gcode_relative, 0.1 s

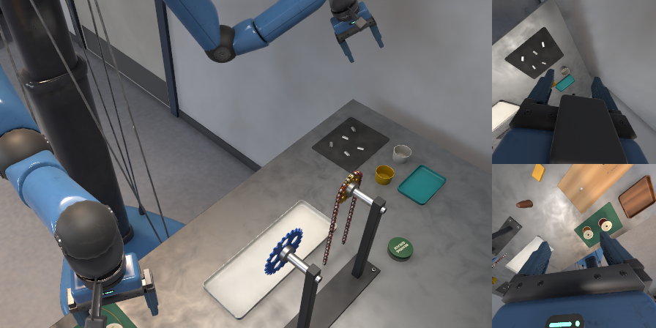R 679 -215 295, 2 0 -100, -38 -92 -1, 94. L 406 676 283, 31 39 -87, 47 73 50, 74. Camera 1093 -288 1032, -54 43 -73, 63 78 0

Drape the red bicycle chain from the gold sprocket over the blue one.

T2 G91 G1 X10.3 Y-18.7 Z-4.0 A3.7 B0.6 C-6.2 S65.9
